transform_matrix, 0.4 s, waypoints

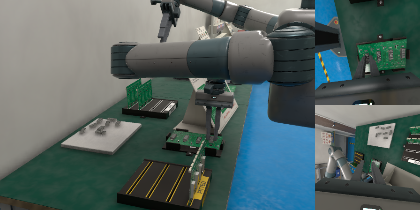R 616 -235 368, -11 70 -71, 11 -70 -71, 30. L 331 -77 49, 0 2 -100, 98 18 0, 15. Base. Camera 6 987 516, 44 -85 -30, -89 -46 1
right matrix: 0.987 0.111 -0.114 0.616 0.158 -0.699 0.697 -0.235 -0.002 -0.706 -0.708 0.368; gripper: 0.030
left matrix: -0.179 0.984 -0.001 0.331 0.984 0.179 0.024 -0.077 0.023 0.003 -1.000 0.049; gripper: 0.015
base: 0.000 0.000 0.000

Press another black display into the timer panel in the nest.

right matrix: 0.986 0.113 -0.122 0.616 0.166 -0.701 0.694 -0.235 -0.007 -0.704 -0.710 0.367
left matrix: -0.187 0.982 -0.007 0.326 0.982 0.187 0.023 -0.077 0.024 -0.002 -1.000 0.045; gripper: 0.000
base: 0.001 0.000 0.000
